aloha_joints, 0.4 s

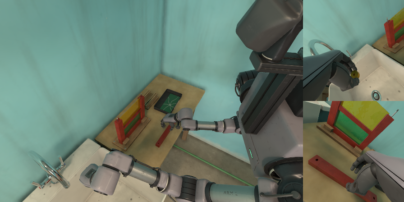R joints -21 7 110 -13 -56 34, 355 -344 843, 0 1 -100, 90 -43 0, 37, tips 15 21 124, 23 73 125, 5 73 125, -11 40 66, -27 38 59. L joints 38 -12 88 5 -92 -23, 632 137 1083, 0 0 -100, -87 50 0, 19, tips 15 -32 124, 22 -67 125, 5 -66 125, -12 -43 56, -28 -40 51. Torso joints 563. Base. Camera 392 379 1828, 8 -70 -71, -99 -12 1
[0.660, -0.213, 1.532, 0.088, -1.609, -0.408, 0.20, 0.015, -0.032, 0.124, 0.022, -0.067, 0.125, 0.005, -0.066, 0.125, -0.012, -0.043, 0.056, -0.028, -0.040, 0.051, -0.373, 0.123, 1.920, -0.221, -0.981, 0.591, 0.38, 0.015, 0.021, 0.124, 0.023, 0.073, 0.125, 0.005, 0.073, 0.125, -0.011, 0.040, 0.066, -0.027, 0.038, 0.059, 0.563, 0.000, 0.000, 0.000]

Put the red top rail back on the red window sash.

[0.660, -0.213, 1.532, 0.088, -1.609, -0.408, 0.04, 0.018, -0.056, 0.115, 0.022, -0.053, 0.122, 0.004, -0.053, 0.120, -0.012, -0.043, 0.056, -0.028, -0.040, 0.051, -0.376, 0.123, 1.910, -0.222, -0.969, 0.595, 0.39, 0.015, 0.021, 0.124, 0.023, 0.073, 0.125, 0.005, 0.073, 0.125, -0.011, 0.040, 0.066, -0.027, 0.038, 0.059, 0.563, 0.000, 0.000, 0.000]
